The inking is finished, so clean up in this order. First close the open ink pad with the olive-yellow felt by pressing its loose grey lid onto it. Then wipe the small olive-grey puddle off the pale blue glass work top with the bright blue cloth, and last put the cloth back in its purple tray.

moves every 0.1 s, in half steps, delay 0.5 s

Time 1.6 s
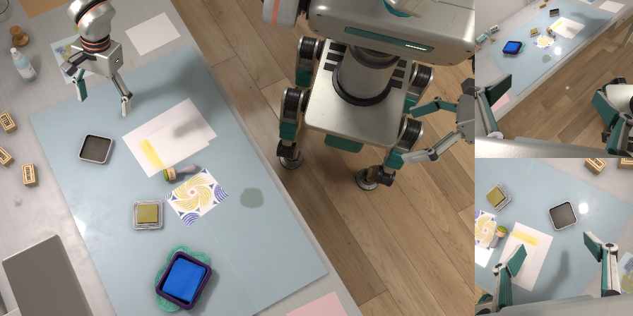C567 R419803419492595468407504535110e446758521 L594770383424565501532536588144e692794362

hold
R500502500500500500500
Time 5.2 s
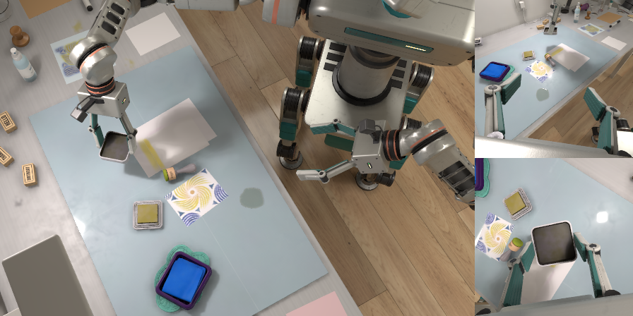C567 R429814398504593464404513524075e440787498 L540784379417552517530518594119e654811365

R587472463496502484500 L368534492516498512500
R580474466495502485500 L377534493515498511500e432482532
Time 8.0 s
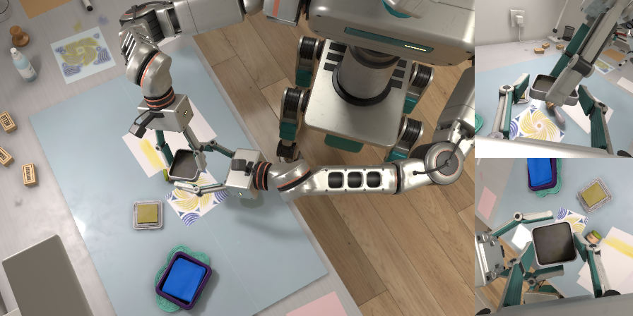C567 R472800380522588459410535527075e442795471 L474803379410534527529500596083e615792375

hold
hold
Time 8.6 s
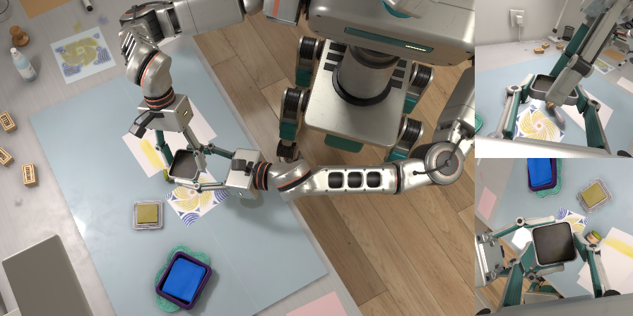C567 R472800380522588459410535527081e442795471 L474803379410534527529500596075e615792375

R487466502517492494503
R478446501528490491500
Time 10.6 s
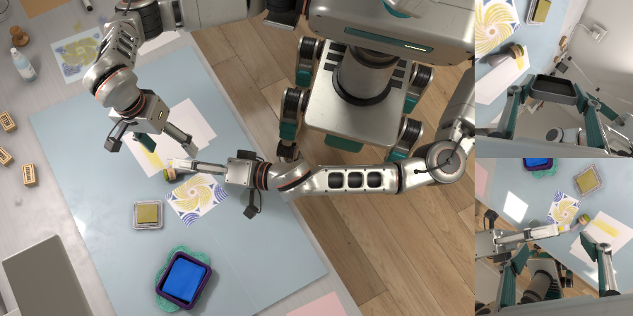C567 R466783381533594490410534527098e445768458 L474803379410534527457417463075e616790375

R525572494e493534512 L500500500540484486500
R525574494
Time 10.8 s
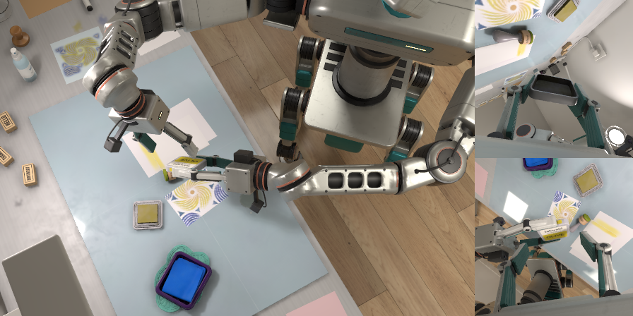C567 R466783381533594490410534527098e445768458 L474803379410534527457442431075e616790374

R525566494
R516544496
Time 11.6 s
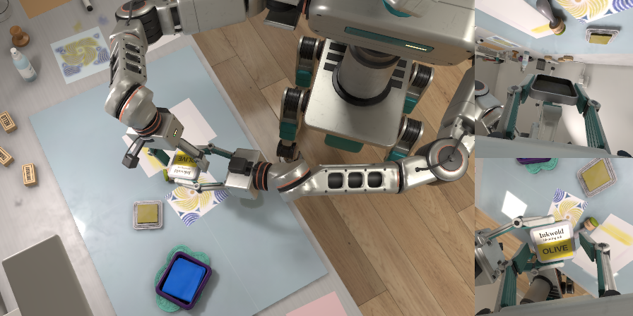C567 R472800379533594490410534527095e444777461 L474803379410534527471500404075e616787374

hold
hold
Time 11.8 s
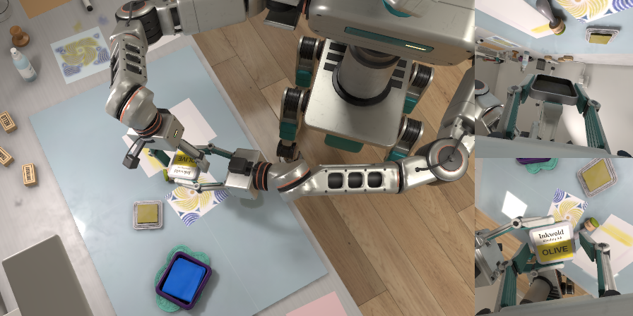C567 R472800380533594490410534527095e444777461 L474802379410534527471500404075e616787374

hold
hold
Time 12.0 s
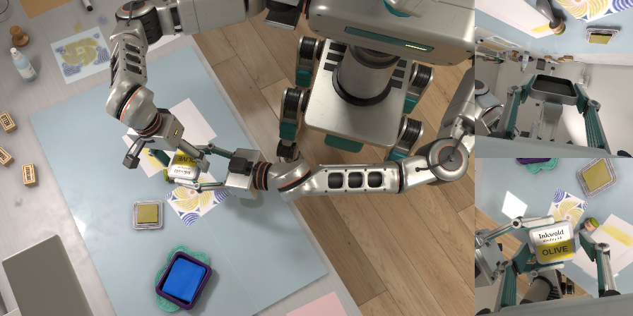C567 R472800379533594490410534527095e444777461 L474803379410534527471500404075e616787374

L500500500500500500521
hold
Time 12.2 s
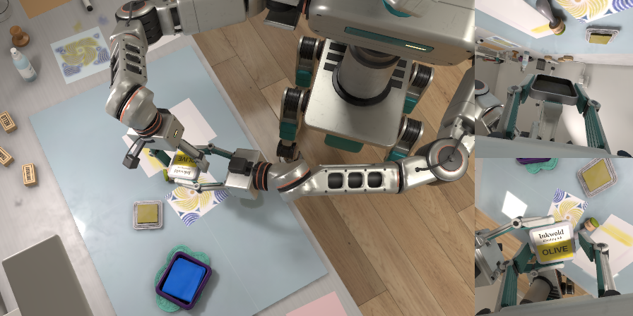C567 R472800379533594490410534527084e444777461 L474803379410534527471500404075e616787374

hold
hold
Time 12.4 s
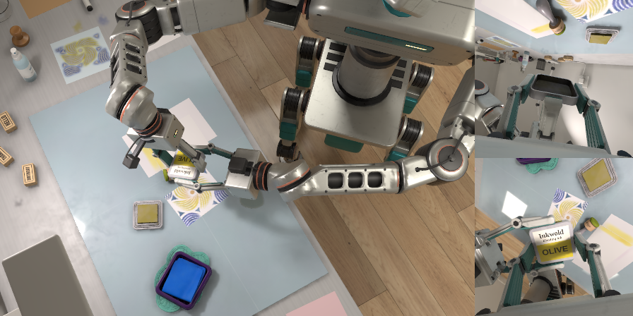C567 R472800380533594490410534527075e444777461 L474803379410534527471500404075e616787374

hold
R483508502502498501500 L523490493
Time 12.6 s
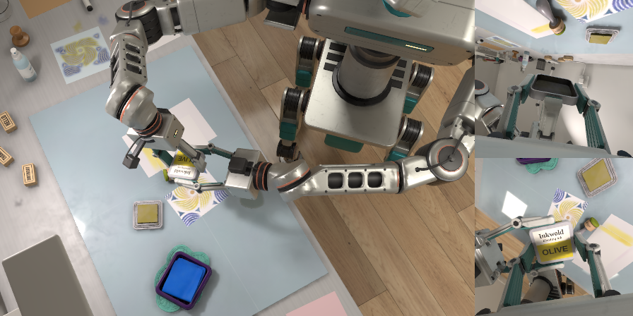C567 R472800380533594490410534527075e444777461 L474803379410534527471500404075e616787374

R460520505501496503500 L554478483
R438538499503490511500 L586466472
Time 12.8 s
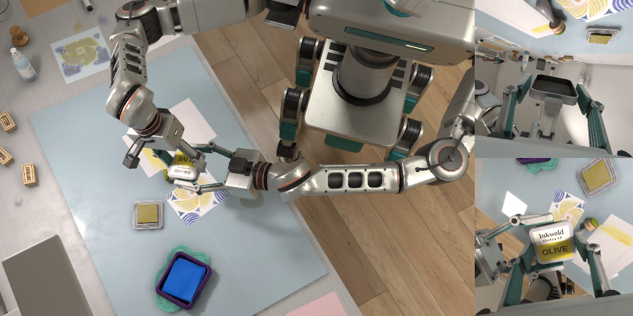C567 R472800380533594490410534527075e444777461 L474803379410534527471500404094e616787374

R427556485501480522500 L606460469500500500503
R424566472503472530500 L613458469e611488449
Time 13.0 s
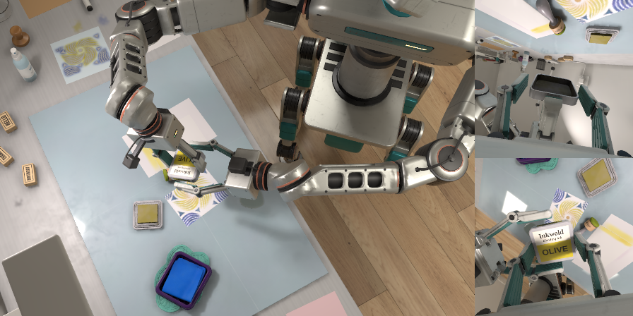C567 R472800380533594490410534527075e444777461 L474803379410534527471500404096e616787374

R429572463503468534500 L617458466500502500504e611490456
R431570460503468534500 L617456466
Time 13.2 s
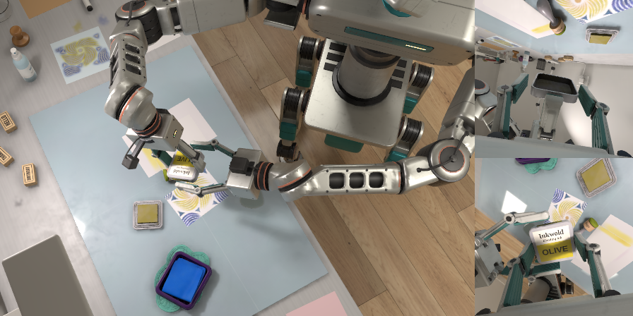C567 R470801380533594491410534527075e444777461 L476802378410534527471500404096e617787374

R434570462502468536500 L617456466
R445570468502474529500 L617456466
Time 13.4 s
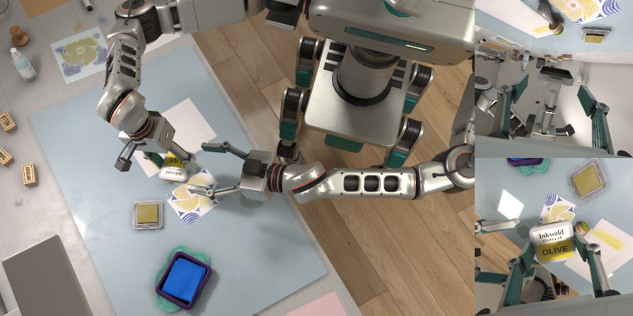C567 R464804380530595492408531524075e443777462 L484799376410534527472500404096e624786369

R460570477501482522500 L615456465500502500503
R478556487500490512500 L615454465
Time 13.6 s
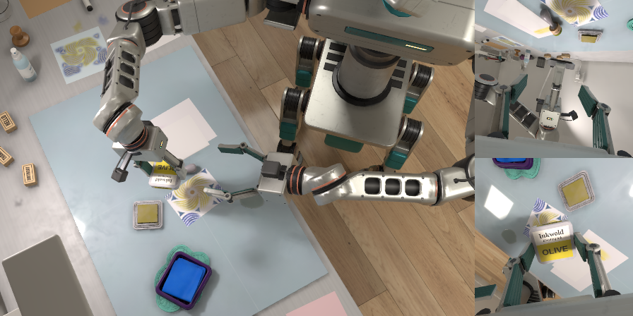C567 R456812376520598497403520513075e445775458 L497794372410534526472500404100e639784362

R492532493 L615456465
L611456468
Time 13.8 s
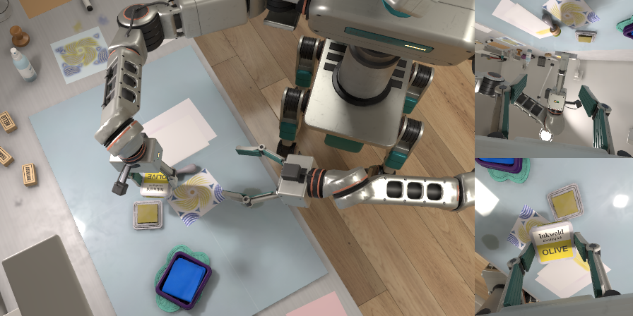C567 R452817374513599499401513506075e445775456 L504791369410534526472500404100e644783361

R500500500 L602460472
L572472480
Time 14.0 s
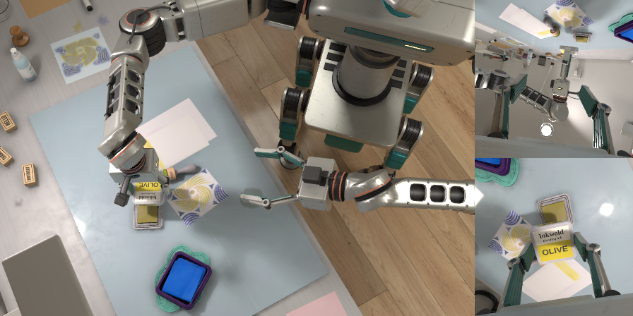C567 R447823371504600500400504498075e447776453 L515787366410534526472500404103e654781358

L539486488
hold
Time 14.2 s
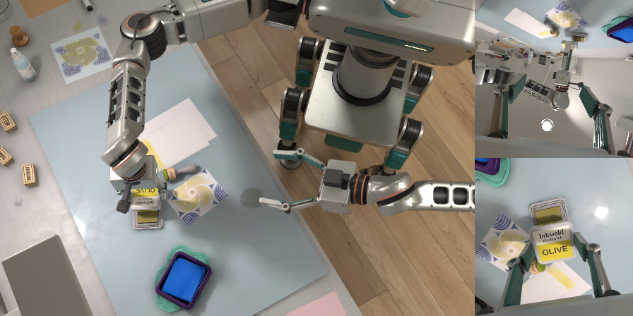C567 R445828370501600501400501495075e447778452 L525783363410534526472499404103e663780357

hold
hold
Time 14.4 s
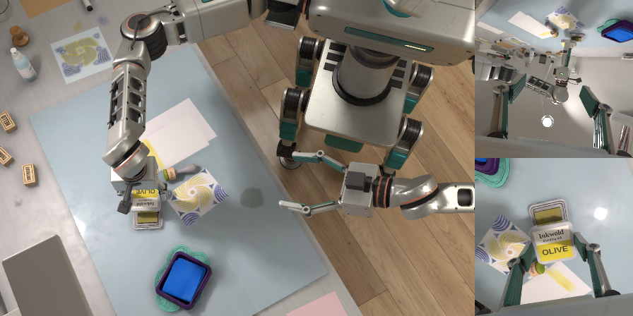C567 R445828369500600500400500495075e447778452 L535779360410534526472499404103e672779357

R501502482
R502506464
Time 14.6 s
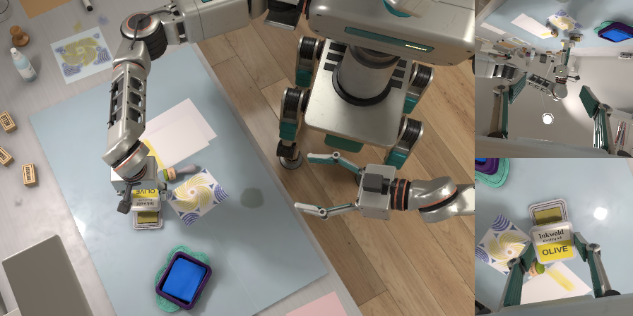C567 R445829370500600500400500495075e447778452 L541777359410534527472499404103e678779358

R503514451
R502520453
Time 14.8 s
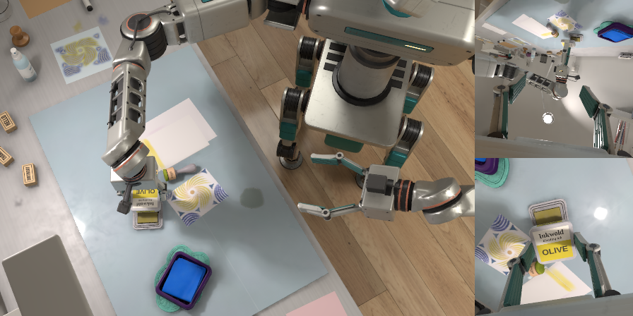C567 R445829369500600500400500495075e447779452 L542777358410534527471499404103e680779358

R502524469
R499526486
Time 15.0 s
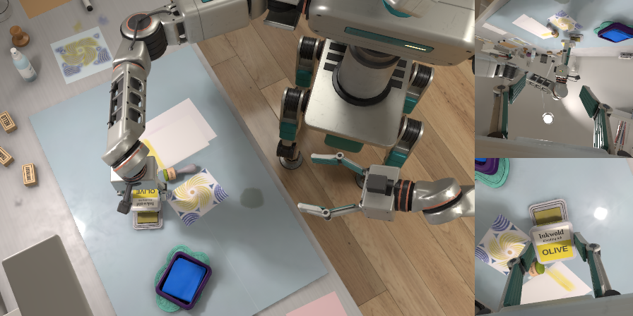C567 R445829369500600500400500495075e447779452 L542777358410534527471499404103e680779358

R499526497
R500524500
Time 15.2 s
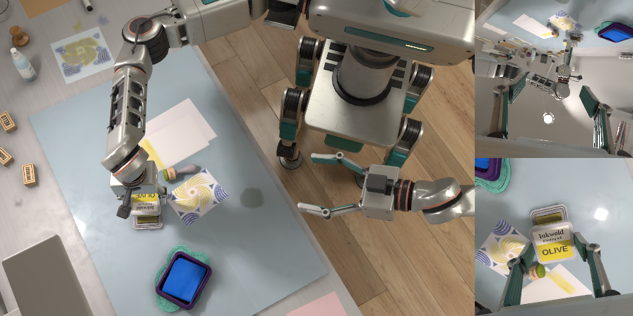C567 R445830365501600501400501495075e449778447 L542777358410534527471500404103e679779358

R500524500
R500524500
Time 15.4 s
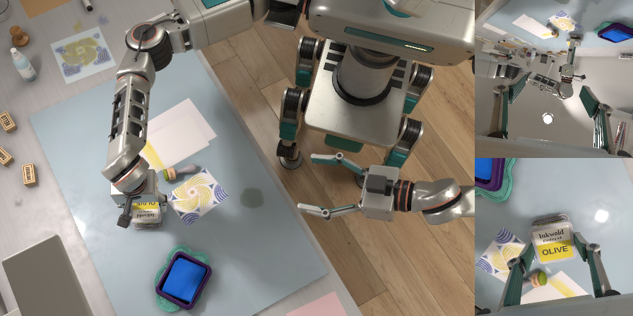C567 R445831362501600501400501495075e451779445 L542777358410534527471500404103e679779358

R500528500
R500532500
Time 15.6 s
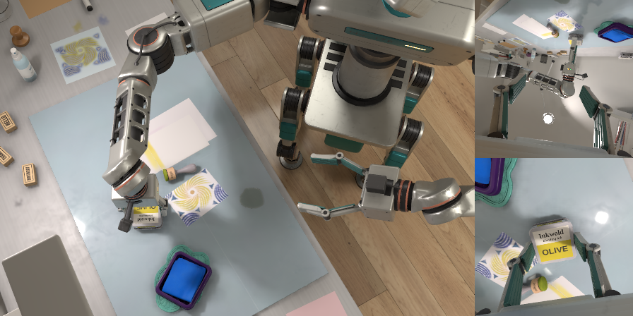C567 R445833361500600500400500495075e451780444 L542777358410534527471499404103e679779358

hold
R500528500
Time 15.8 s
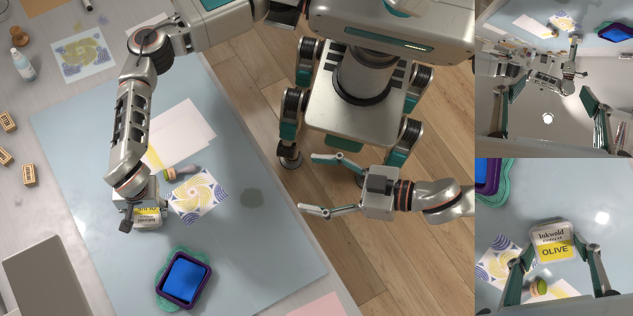C567 R445835361500600500400500495075e451781444 L542777358410534527471499404103e680779358

R500516500
R500504500
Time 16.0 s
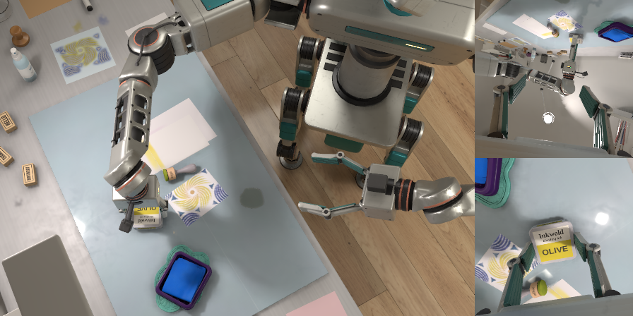C567 R445835361500600499400500495075e451781444 L542776359410534527471499404103e680779358

R500502500 L498496499500500500500
hold
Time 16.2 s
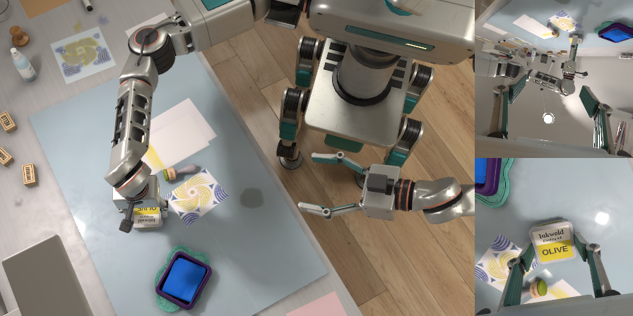C567 R445835361500600500400500495075e452781444 L542777359410534527471500404103e679779358

hold
hold
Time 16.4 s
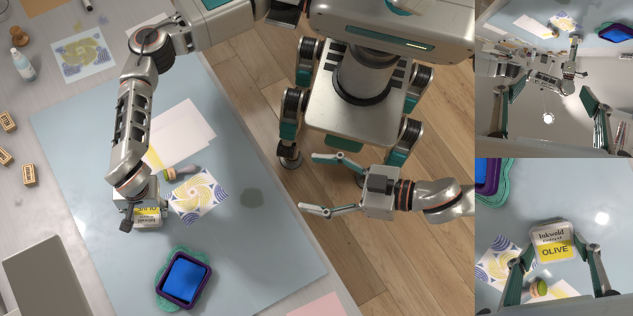C567 R445835361500600499400500495075e452781444 L542777359410534527471500404103e679779358

hold
R500502500501498498517
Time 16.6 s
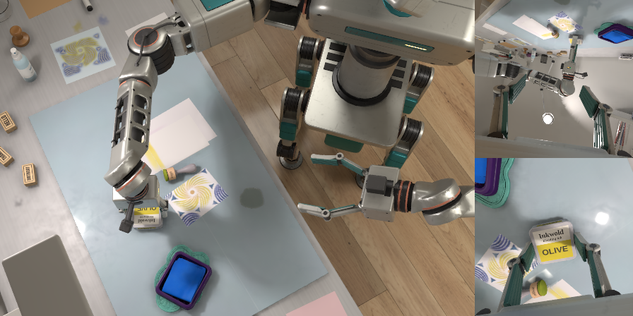C567 R445835361500600500400500495075e451781444 L542778358410534527471500404103e679779358

hold
hold
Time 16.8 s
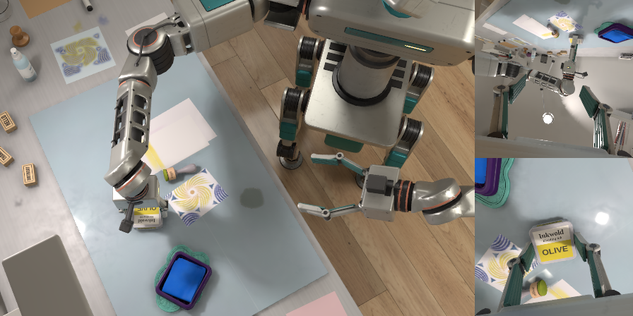C567 R445835361500600500400500495075e451781444 L542777358410534527471500404103e680779358

hold
R500496500
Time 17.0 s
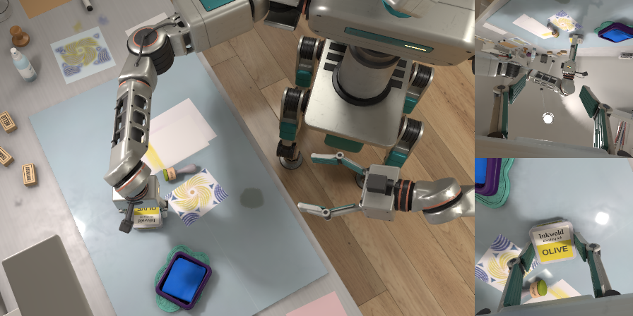C567 R445835361500600500400500495075e451781444 L542777358410534527471500404103e680779358

R500478500
R502454497500502500500
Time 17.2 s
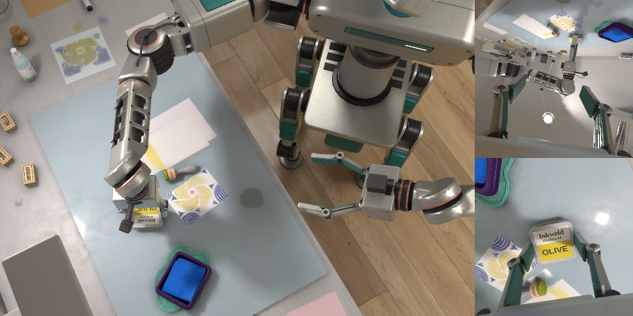C567 R445835361500600500400500495078e451781444 L542777358410534527471500404103e680779358

R512428484496508502500
R526416467491514504500
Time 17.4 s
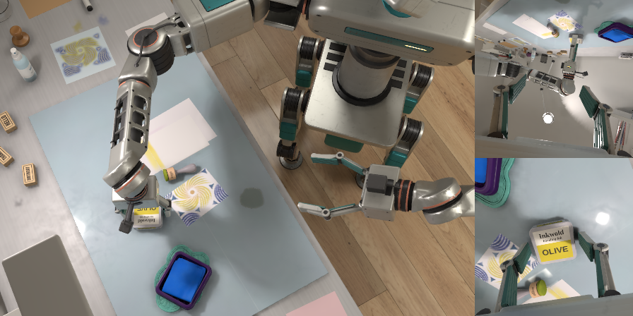C567 R445836361501600500400501494092e451781444 L542777358410534527471500404103e680779358

R544432445484522504500
R556458428481530505500e523506465
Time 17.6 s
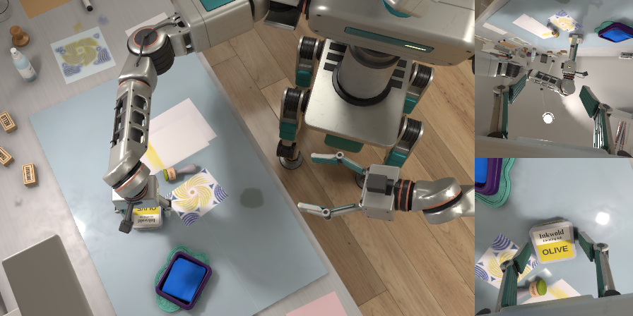C567 R445835361501600500400501494092e451781444 L542777358410534527471500404103e680779358

R561482420478534506500e525518461
R563490416476536505500e527514462
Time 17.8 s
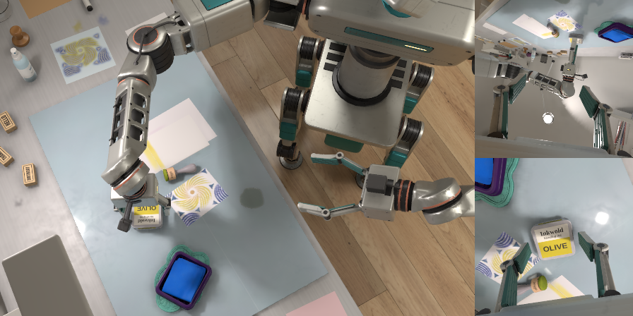C567 R445830360501600500400501495092e451779444 L542777358410534527471500404103e680779358

R563488416475534506500e527504465
R564486419474534505500e530496460
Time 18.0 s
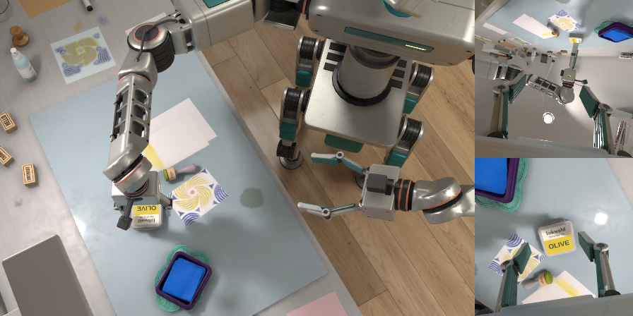C567 R449821356499600495400499502092e453774441 L542777359410534527471500404103e680779358

R564492419475534506500e535496460
R561496420476534505500e535494460
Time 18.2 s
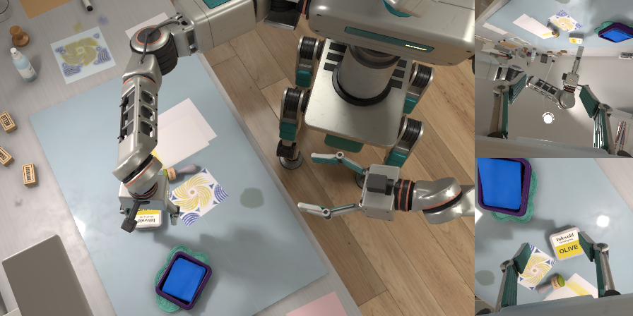C567 R453819351497600491400498510092e454775439 L542777359410534527471500404103e680779358

R550506434479528504500e531500467
R536514454485520503500e520504477
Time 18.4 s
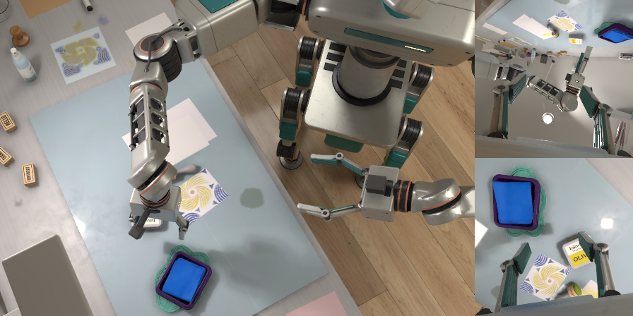C567 R458819343494599484402498521092e457776436 L542777358410534527471500404103e680779358

R519518476e511506490
L498502499
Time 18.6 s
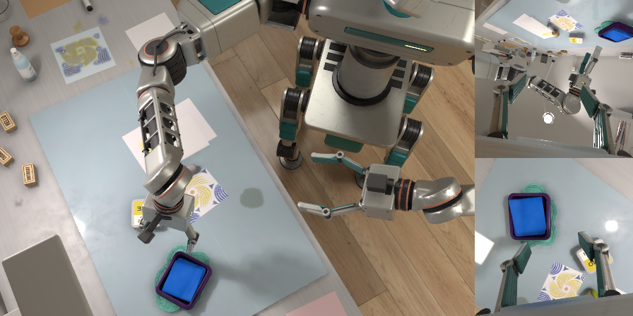C567 R464817336490597478405498531092e459776432 L542777359410534527471500404103e680779358

R502504497
hold
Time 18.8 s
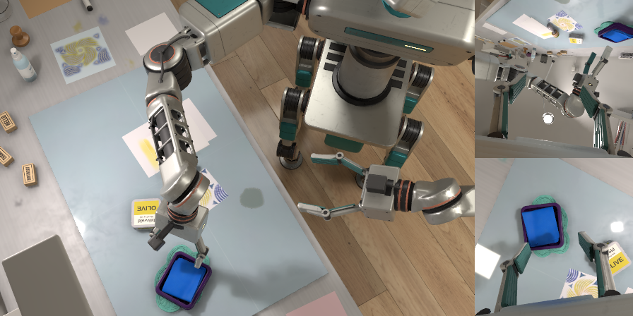C567 R471817328485595471409499542092e464775427 L542777358410534527471500404103e680779358

hold
hold
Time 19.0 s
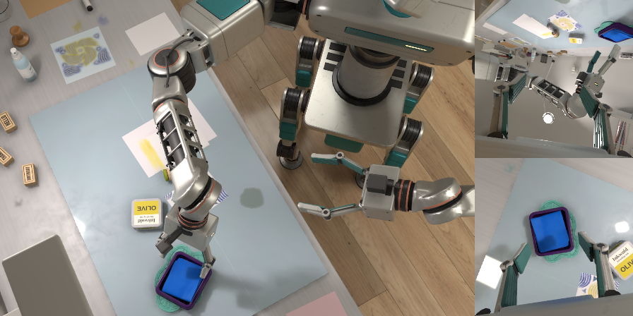C567 R473818325484594469411500546092e465775426 L542777358410534527471500404103e680779358

hold
R495516493500500500475
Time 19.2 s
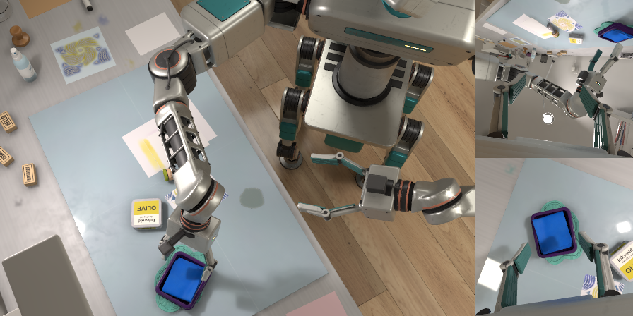C567 R473819324483593469411500546092e466776425 L542777358410534527471500404103e680779358

R490534482500498500460
R486556476500498500460
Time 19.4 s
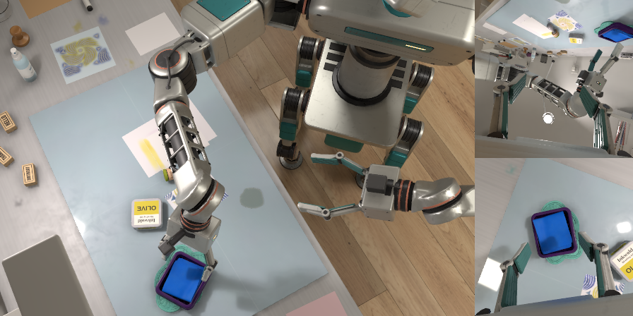C567 R473819324483593468411500546092e466776425 L542777358410534527471500404103e679779358

R488562477500498500468
R492558486
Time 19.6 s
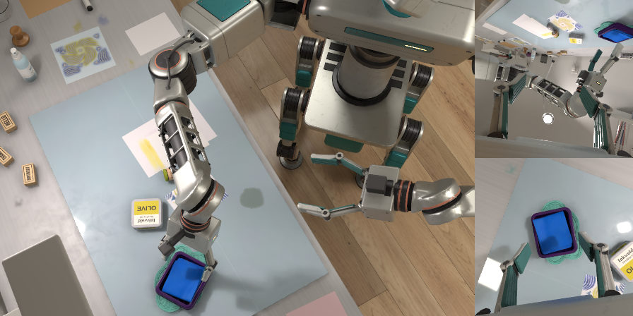C567 R473819324483593468411500546092e466776425 L542777358410534527471500404103e679779358

R497546494
R499530497
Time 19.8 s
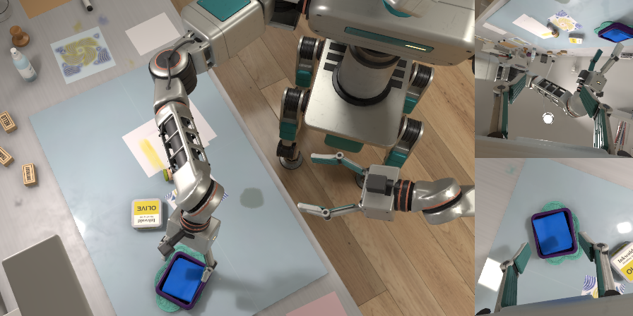C567 R473820324483593468411500546088e466776425 L542777358410534527471500404103e679779358

R500514500
hold
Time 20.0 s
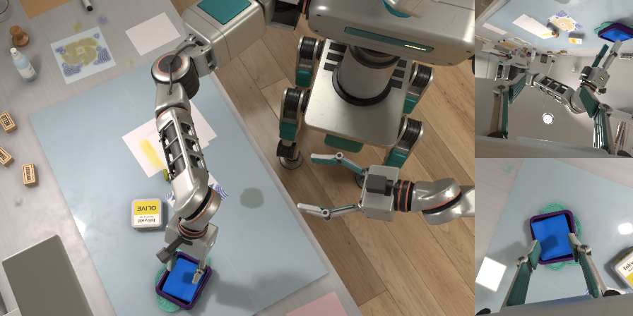C567 R471827321484594469411500546052e468780423 L542777358410534527471500404103e679779358

R500506500500500500494
hold
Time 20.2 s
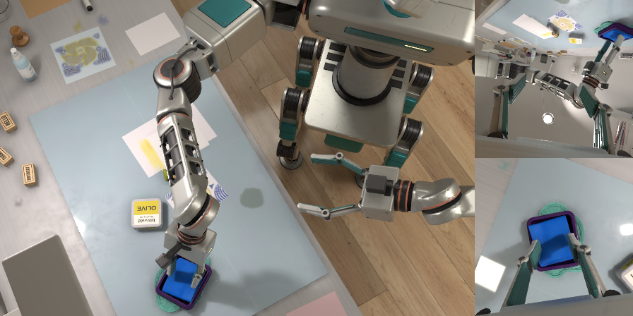C567 R471830320484594469411500545049e468781423 L542777358410534527471500404103e679779358

R500506500500500500490 L500500500
hold
